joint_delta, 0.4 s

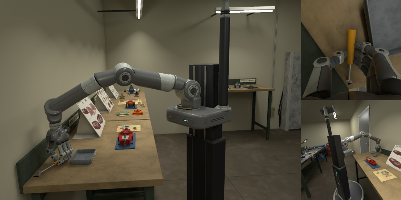R joints 14 68 -19 53 -140 -72 45, 733 -283 903, 0 0 -100, -55 83 0, 15, tips 0 -21 175, 30 18 178, 0 18 178, -30 18 178. Torso joints 844. Base. Camera 1044 966 1419, -59 -79 -17, -80 60 -3

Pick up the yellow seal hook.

R516446504546525471501485t500527487i500484494m500484494r500484494
